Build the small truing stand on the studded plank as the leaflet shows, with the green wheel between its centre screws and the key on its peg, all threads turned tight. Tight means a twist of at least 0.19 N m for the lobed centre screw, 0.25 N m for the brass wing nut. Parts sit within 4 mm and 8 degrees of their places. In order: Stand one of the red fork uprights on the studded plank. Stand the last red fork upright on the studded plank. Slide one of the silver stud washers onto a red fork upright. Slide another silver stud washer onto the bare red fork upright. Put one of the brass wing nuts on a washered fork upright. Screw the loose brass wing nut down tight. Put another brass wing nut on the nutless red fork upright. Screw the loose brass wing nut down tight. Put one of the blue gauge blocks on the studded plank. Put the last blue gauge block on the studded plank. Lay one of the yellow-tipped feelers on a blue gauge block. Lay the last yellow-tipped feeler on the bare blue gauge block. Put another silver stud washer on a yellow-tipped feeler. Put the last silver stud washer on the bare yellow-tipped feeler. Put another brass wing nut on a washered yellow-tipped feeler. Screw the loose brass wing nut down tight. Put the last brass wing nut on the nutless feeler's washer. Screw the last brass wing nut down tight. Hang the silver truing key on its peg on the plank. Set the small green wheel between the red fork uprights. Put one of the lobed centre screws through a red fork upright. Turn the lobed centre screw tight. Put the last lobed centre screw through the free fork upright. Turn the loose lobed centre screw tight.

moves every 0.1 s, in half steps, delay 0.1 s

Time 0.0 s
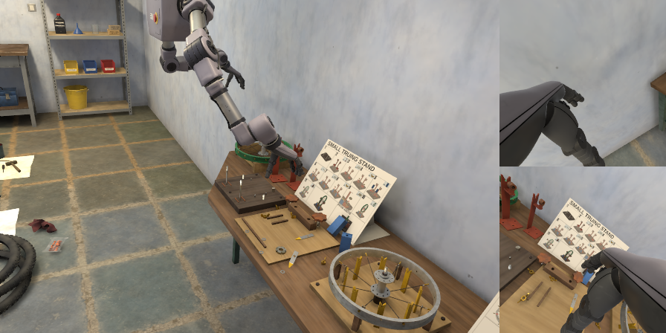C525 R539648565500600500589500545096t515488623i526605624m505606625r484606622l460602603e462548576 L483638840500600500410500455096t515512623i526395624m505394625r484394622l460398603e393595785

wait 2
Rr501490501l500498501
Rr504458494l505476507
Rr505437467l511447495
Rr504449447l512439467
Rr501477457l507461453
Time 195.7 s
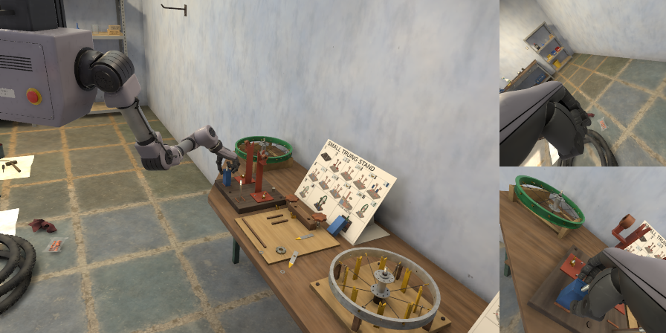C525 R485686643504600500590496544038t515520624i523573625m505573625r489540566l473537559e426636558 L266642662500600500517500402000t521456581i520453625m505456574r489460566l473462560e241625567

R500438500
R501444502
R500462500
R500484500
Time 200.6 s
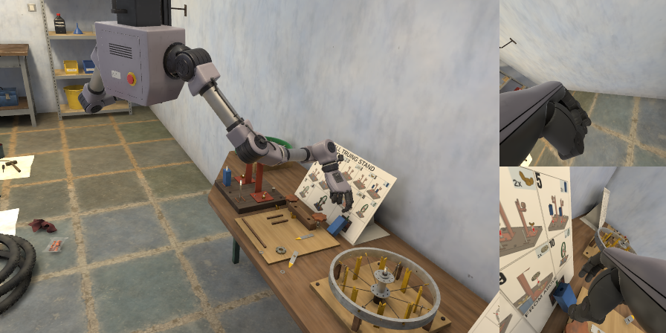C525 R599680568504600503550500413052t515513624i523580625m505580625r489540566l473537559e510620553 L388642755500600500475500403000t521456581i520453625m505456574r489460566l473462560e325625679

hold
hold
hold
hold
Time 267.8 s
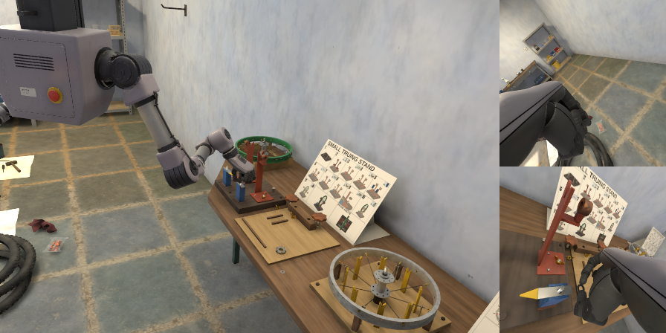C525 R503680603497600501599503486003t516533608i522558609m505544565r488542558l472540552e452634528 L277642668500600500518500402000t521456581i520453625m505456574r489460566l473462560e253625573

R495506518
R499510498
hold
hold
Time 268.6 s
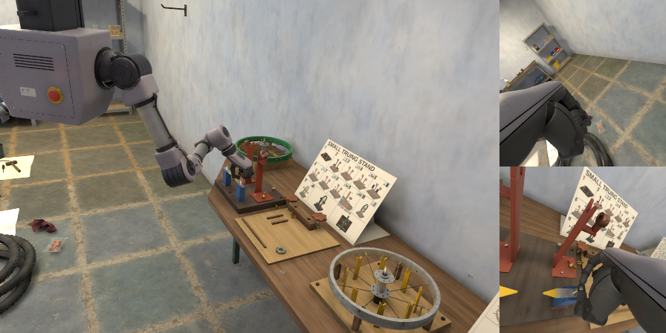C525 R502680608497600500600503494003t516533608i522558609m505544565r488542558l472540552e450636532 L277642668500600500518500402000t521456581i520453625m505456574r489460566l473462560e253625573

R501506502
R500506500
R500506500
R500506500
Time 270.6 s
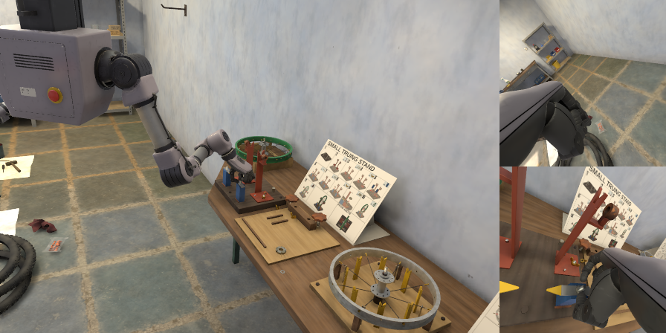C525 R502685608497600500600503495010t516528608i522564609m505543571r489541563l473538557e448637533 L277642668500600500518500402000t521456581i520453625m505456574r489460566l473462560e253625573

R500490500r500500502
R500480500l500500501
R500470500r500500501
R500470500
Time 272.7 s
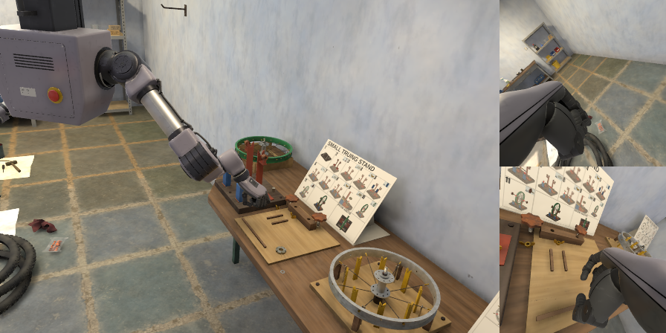C525 R518690566498600501597502477013t515527608i523566609m505543574r489540566l473538559e471610499 L277642668500600500518500402000t521456581i520453625m505456574r489460566l473462560e253624573

R536526400499512498500
R537526397499512498500
R535526398500512500500
R536526400500512500500
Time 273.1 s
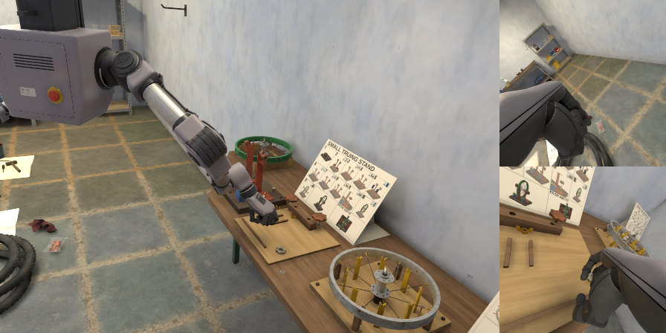C525 R525695545499600501595501469013t515527608i523566609m505543574r489540566l473538559e477597492 L277642668500600500518500402000t521456581i520453625m505456574r489460566l473462560e253624573

R536526400499512498500
R536524400499512498500
R535526398497512499500
R537526397498512501500
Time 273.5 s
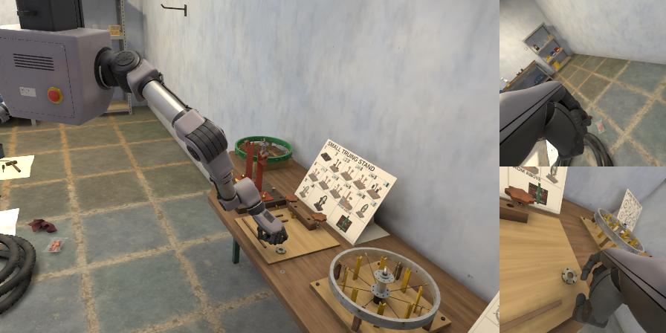C525 R532700524500600501592501461013t515527608i523566609m505543574r489540566l473538559e477592489 L277642668500600500518500402000t521456581i520453625m505456574r489460566l473462560e253624573

R534526401500512500500
R531520413499510498500
R523518430499508498500
R514510463
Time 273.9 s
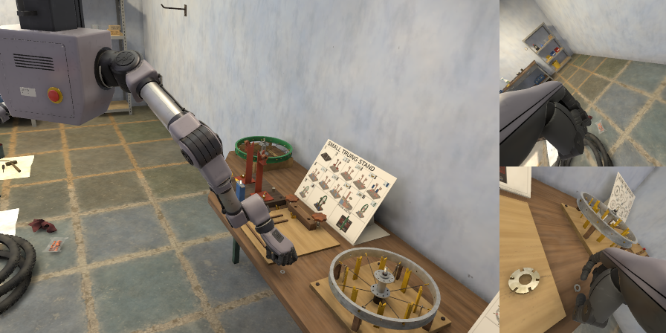C525 R539705505500600500589500454013t515527608i523566609m505543574r489540566l473538559e473594486 L277642668500600500518500402000t521456581i520453625m505456574r489460566l473462560e253625573

hold
hold
hold
hold
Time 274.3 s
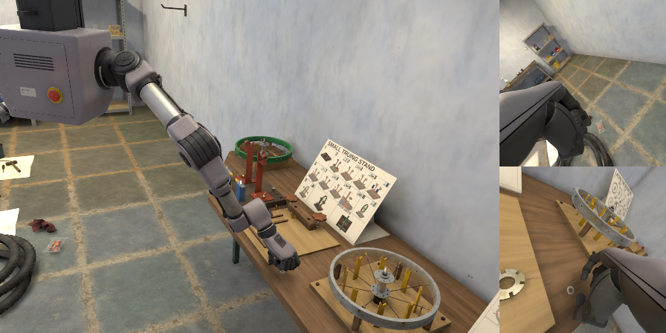C525 R540706502500600500588500453013t515527608i523566609m505543574r489540566l473538559e472596486 L277642668500600500518500402000t521456581i520453625m505456574r489460566l473462560e253625573

hold
R503516507
R506532513
R503534512
R502526505
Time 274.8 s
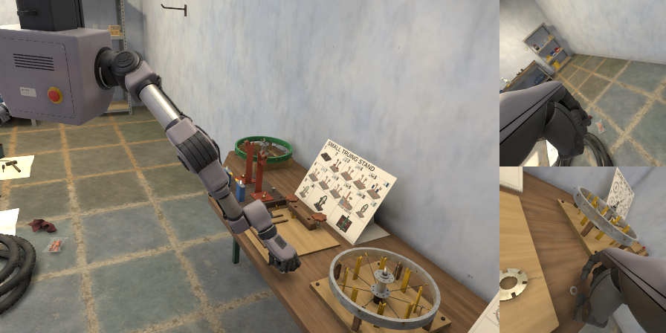C525 R541710504500600500588500453013t515527608i523566609m505543574r489540566l473538559e469603488 L277642668500600500518500402000t521456581i520453625m505456574r489460566l473462560e253625573

R502514499
R500510500
hold
hold
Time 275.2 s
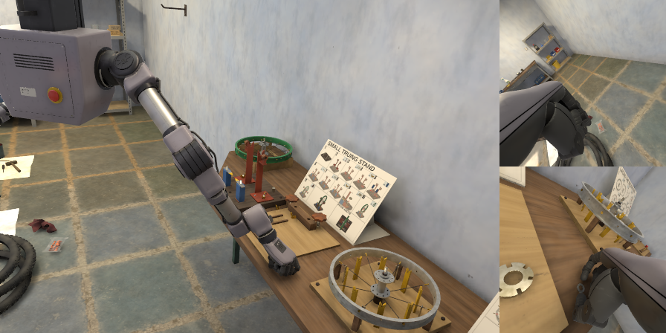C525 R541713504500600500588500453013t515527608i523566609m505543574r489540566l473538559e468606490 L277642668500600500518500402000t521456581i520453625m505456574r489460566l473462560e253625573

hold
Rt500504500i500497500
Rt500506500i499494500
Ri500496500
Ri500496500
Ri500496500
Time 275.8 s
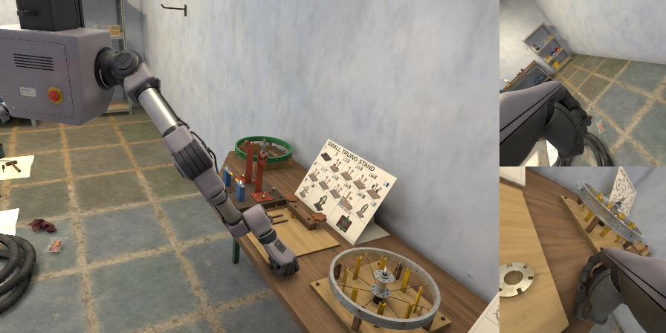C525 R541713504500600500588500453005t515532608i522561609m505543574r489540566l473538559e468606490 L277642668500600500518500402000t521456581i520453625m505456574r489460566l473462560e253625573

hold
Rt500502500i500497500
Rt500503501
Rt500499500
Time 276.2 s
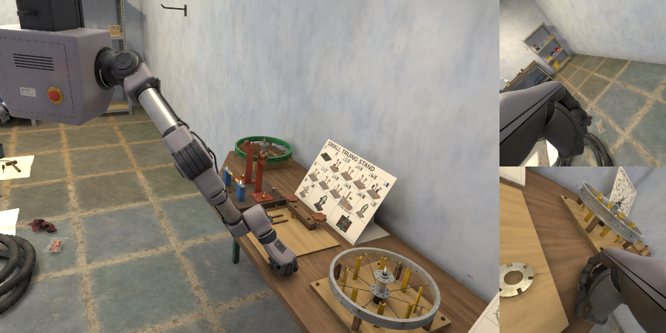C525 R541713504500600500588500453002t515533608i522558609m505543574r489540566l473538559e468606490 L277642668500600500518500402000t521456581i520453625m505456574r489460566l473462560e253625573

Rt501502499i500497499m500500498r500500498l500500499
Ri500496498m500500497r500500497l500500497
Rt501504498i500496498m500500497
R500498500m500500497r500500497
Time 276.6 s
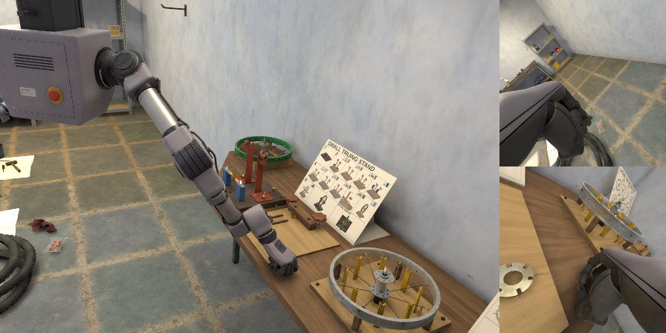C525 R541713504500600500588500453002t516533608i522557609m505543572r489540564l473538557e468606490 L277642668500600500518500402000t521456581i520453625m505456574r489460566l473462560e253625573

R500490500m500500497r500500497l500500498
R500476500m500500497l500500498
R502462499m500500497r500500497l500500498
R500464500m500500497l500501498
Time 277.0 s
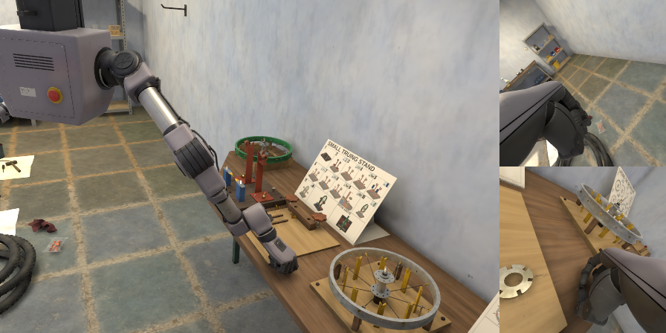C525 R541710504500600500588500453002t516533608i522557609m505544568r489540561l473538555e471600488 L277642668500600500518500402000t521456581i520453625m505456574r489460566l473462560e253625573

hold
R498496501m500501498r500501499l500501498
hold
hold
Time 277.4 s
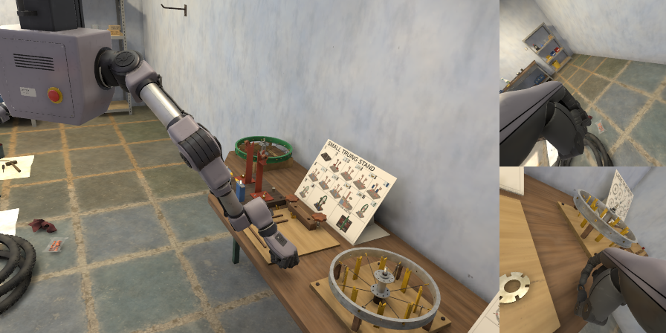C525 R541706504500600500588500453003t516533608i522557609m505544565r488541558l473539553e472596487 L277642668500600500518500402000t521456581i520453625m505456574r489460566l473462560e253625573

Rm500500499r500501499l500501500
R497498503
R487492526500496500500
R475484551500490500500
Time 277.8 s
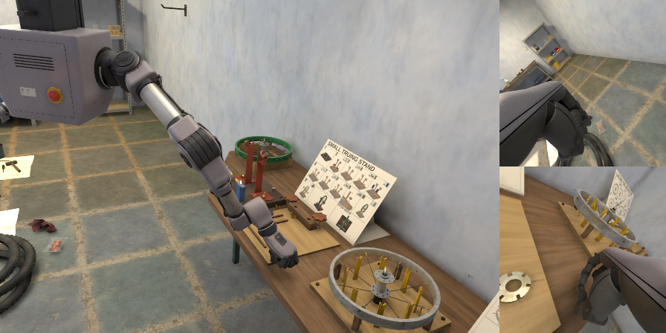C525 R540705505500600500589500454003t516533608i522557609m505544564r488542557l472540552e473595487 L277642668500600500518500402000t521456581i520453625m505456574r489460566l473462560e253625573

R465478578500484500500
R458474590501482502500
R453470599501480502500
R452470597501480502500
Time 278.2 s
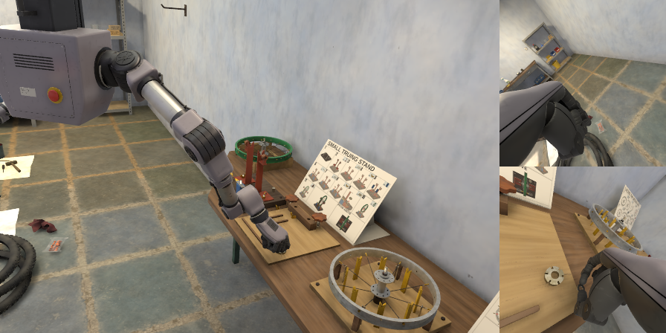C525 R532700523500600500594500465003t516533608i522557609m505544564r488542557l472540552e477590488 L277642668500600500518500402000t521456581i520453625m505456574r489460566l473462560e253625573

R452472597501480502500
R453472599501480502500
R453470599500480500500
R453470599500478500500
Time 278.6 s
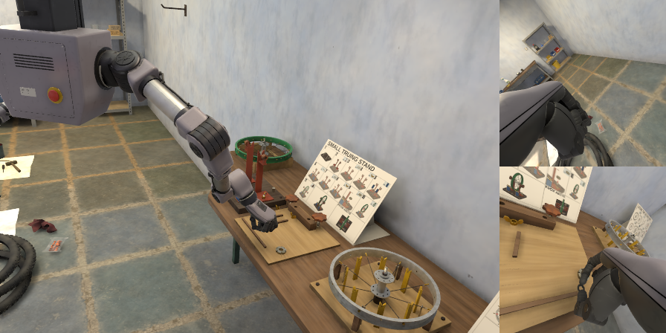C525 R523695541500600500597500477003t516533608i522557609m505544564r488542557l472540552e479590489 L277642668500600500518500402000t521456581i520453625m505456574r489460566l473462560e253625573

R454472596501478502500
R454472596501480502500
R453470599501480502500
R451470599501480502500
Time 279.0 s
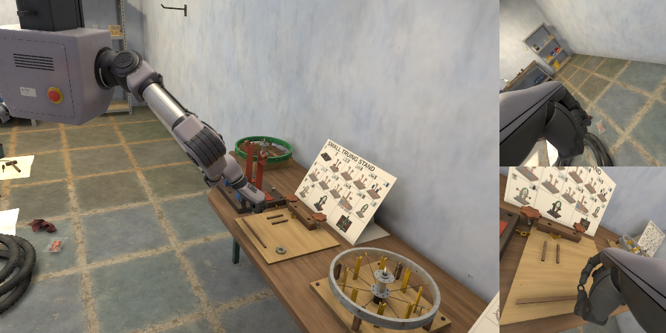C525 R514688560499600500600501491003t516533608i522557609m505544564r488542557l472540552e476597492 L278642668500600500518500402000t521456581i520453625m505456574r489460566l473462560e253625573

R453470599500480500500
R451470599500480500500
R451472599500480500500
R454472600501480502500
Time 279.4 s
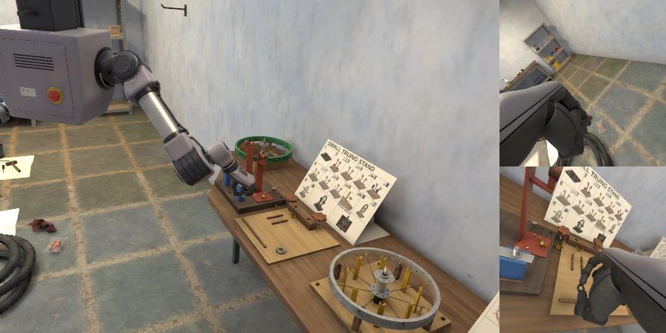C525 R504682580499600500600501505003t516533608i522557609m505544564r488542557l472540552e466614498 L277642668500600500518500402000t521456581i520453625m505456574r489460566l473462560e253625573

R455476600501480502500
R457478603500478500500
R461484606500478500500
R465488606500480500500
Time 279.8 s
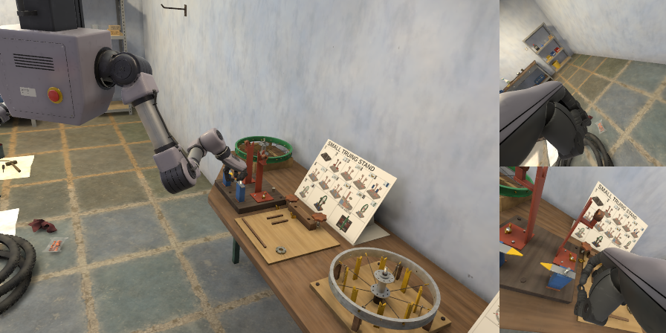C525 R495677601498600499598502520003t516533608i522557609m505544564r488542557l472540552e453631514 L277642668500600500518500402000t521456581i520453625m505456574r489460566l473462560e253625573

R470494608500480500500
R474498611500480500500
R477504609503480501500
R481508608503480501500
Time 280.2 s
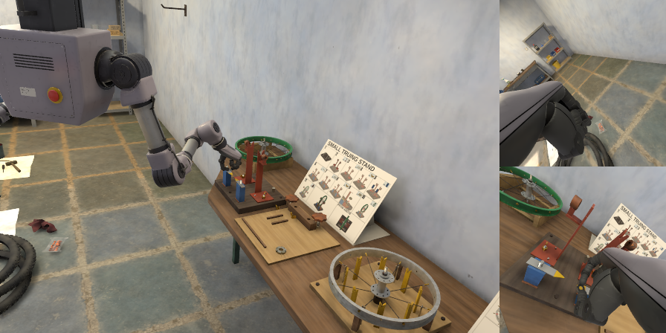C525 R489676623498600499594503534003t516533608i522557609m505544564r488542557l472540552e441640536 L277642668500600500518500402000t521456581i520453625m505456574r489460566l473462560e253625573

R484510595500482500500
R488508576500486500500
R494512545
R499514516502498499500
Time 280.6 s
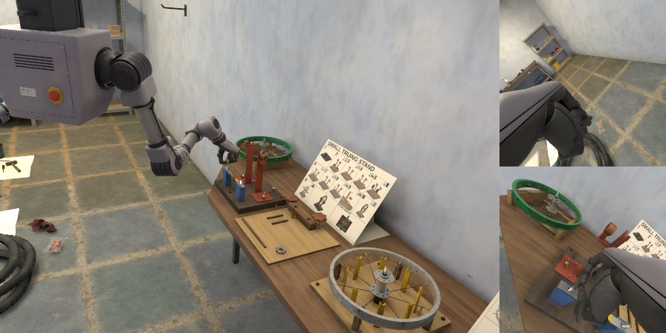C525 R486678642497600498589503545003t516533608i522557609m505544564r488542557l472540552e435639556 L277642668500600500518500402000t521456581i520453625m505456574r489460566l473462560e253625573

hold
R501504497
hold
hold
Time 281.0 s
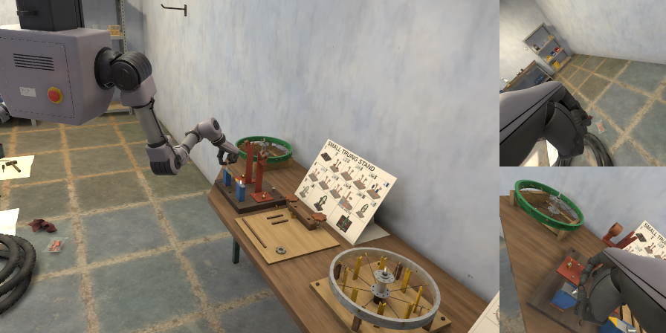C525 R486680642498600499589503545003t516533608i522557609m505544564r488542557l472540552e434639556 L277642668500600500518500402000t521456581i520453625m505456574r489460566l473462560e253625573

R500506500
R500510500
R500510500
R499506498
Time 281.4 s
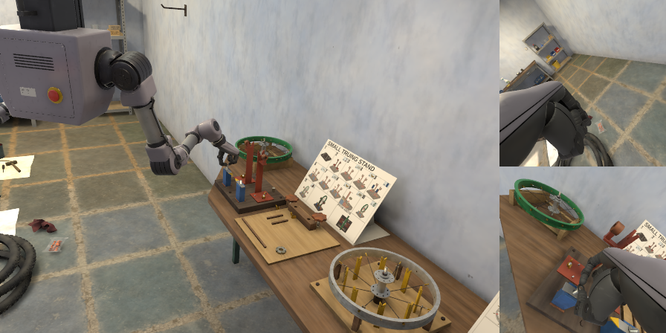C525 R486681642498600499589503545003t516533608i522557609m505544564r488542557l472540552e434639556 L277642668500600500518500402000t521456581i520453625m505456574r489460566l473462560e253625573

R499506498
R500506500
R500506500
R500506500
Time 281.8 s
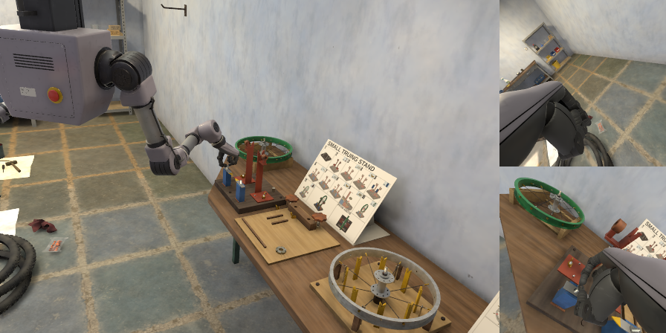C525 R486682642498600499589503545003t515533608i522557609m505544564r488542557l472540552e434639556 L277642668500600500518500402000t521456581i520453625m505456574r489460566l473462560e253625573

hold
hold
hold
hold
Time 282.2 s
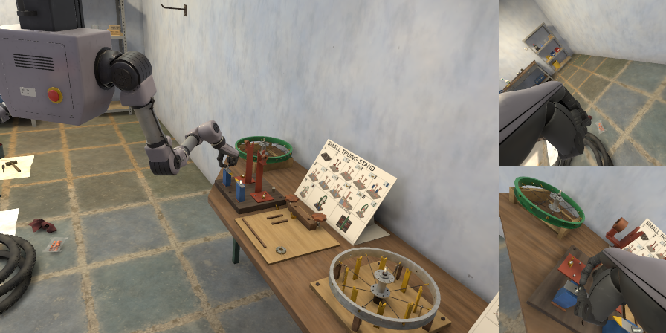C525 R486683642498600499589503545003t516533608i522557609m505544564r488542557l472540552e434639556 L277642668500600500518500402000t521456581i520453625m505456574r489460566l473462560e253625573

R500508500t500506498i499495497
R500514500
R500512500t500502499i500498499
Rt501499500i500501500
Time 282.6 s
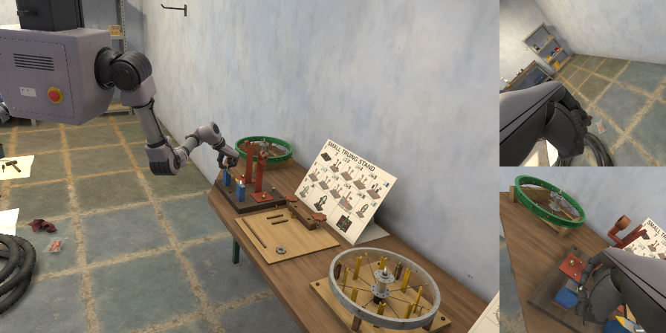C525 R486685642498600499589503545003t515533608i522557609m505544564r488542557l472540552e434640556 L277642668500600500518500402000t521456581i520453625m505456574r489460566l473462560e253625573

hold
Rt500498500i500502500
Rt500497500i501505500m500499503r500499503l500499502
Rt500495500i501506500m500500506r500499505l500499504
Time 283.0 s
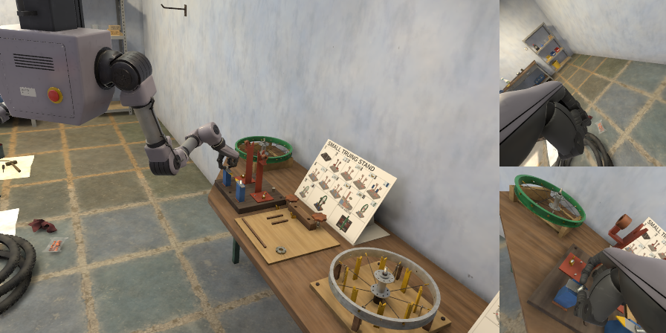C525 R486685642498600499589503545006t516531608i522559609m505544565r488542558l472540553e433640556 L277642668500600500518500402000t521456581i520453625m505456574r489460566l473462560e253625573

Rt500497500m500499507r500499506l500499504
Rm500500506r500499505l500499504
Rm500500504l500499503
Rr500500502
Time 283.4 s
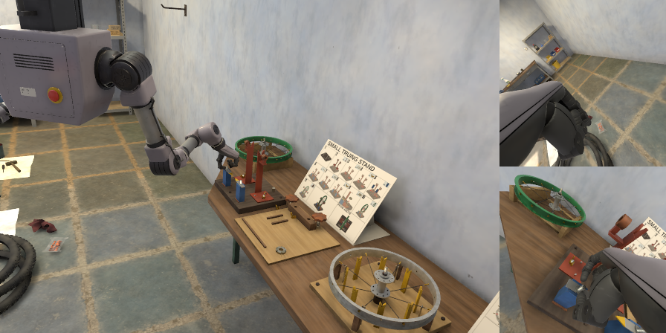C525 R486685642498600499589503545011t516528608i522564609m505543572r489540564l473538557e434640556 L277642668500600500518500402000t521456581i520453625m505456574r489460566l473462560e253625573

R502490499l500499502
R502480499i500501500m500500501r500500501
R500470500
R498470501
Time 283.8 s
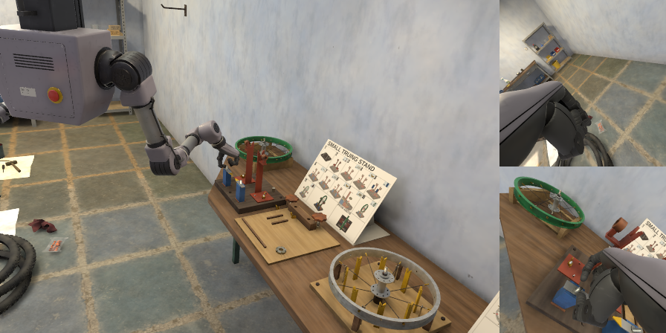C525 R486681642498600499589502545011t516528608i522565609m505544574r489540566l473537560e434639556 L277642668500600500518500402000t521456581i520453625m505456574r489460566l473462560e253625573

R500478500
hold
hold
hold
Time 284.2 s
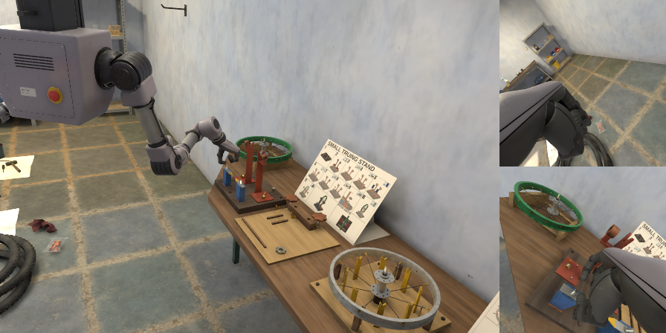C525 R486678642498600499589503545011t516528608i523565609m505544574r489540566l473537560e435639556 L277642668500600500518500402000t521456581i520453625m505456574r489460566l473462560e253625573

R498486501
R500472500
R501476502
hold
hold
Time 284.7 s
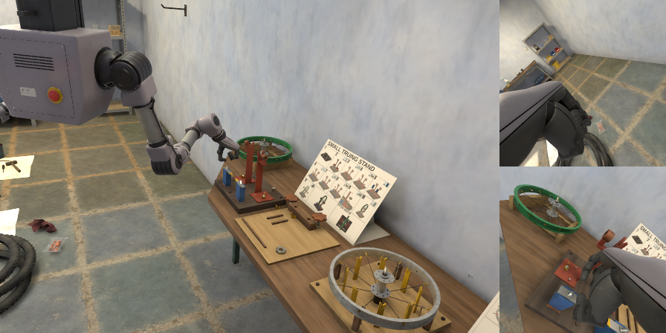C525 R486675642498600499590502545011t516528608i523565609m505544574r489540566l473537560e435639556 L277642668500600500518500402000t521456581i520453625m505456574r489460566l473462560e253625573

hold
Rt503502501i500503503m500500501
Rt523513503i501517509m500499515r500499507l500500501
Rt542531496i505550506m500529545r500508533l500499513
Rt544548483i507568489m500581544r497549553l496522539
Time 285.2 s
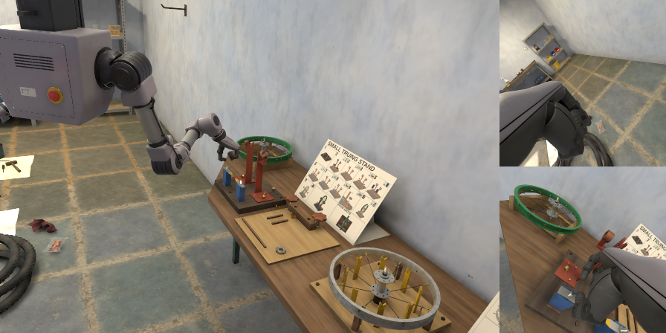C525 R486675642498600499589503545011t522531610i523570613m505543578r489540567l473537560e435639556 L277642668500600500518500402000t521456581i520453625m505456574r489460566l473462560e253625573

Rt524557469i506553483m500602514r492593532l487566537
R500498500t497549469m500577486r492592501l483581512
Rt488529480i501509491
Rt491510493i500501500m500507494
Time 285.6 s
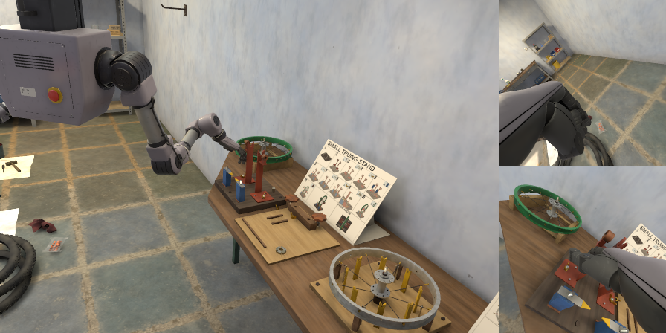C525 R486674642498600499589503545029t563597579i530638603m505643611r481632609l459607598e435639556 L277642668500600500518500402000t521456581i520453625m505456574r489460566l473462560e253625573

Rt498494505i498479517m500483510r501495503l499503497
Rt496480511i494445529m500435514r505451518l505479512
Rt485466512i492424523m500405483r508411496l512442510
Rt472457504i493430506m500422458r507415463l515425479
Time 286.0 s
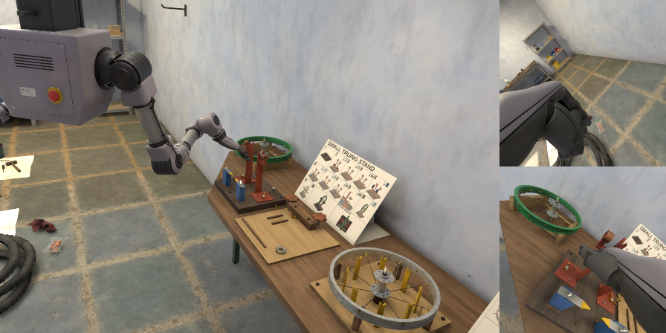C525 R486674642498600499589503545000t555590584i526605625m505602625r484609619l460605598e435639557 L277642668500600500518500402000t521456581i520453625m505456574r489460566l473462560e253625573

Rt469460495m500463456r503451450l511444459
Rt480476494l504478462
Rt489488495m500498493l500497483
Ri500498499m500500495r500500494l500500495
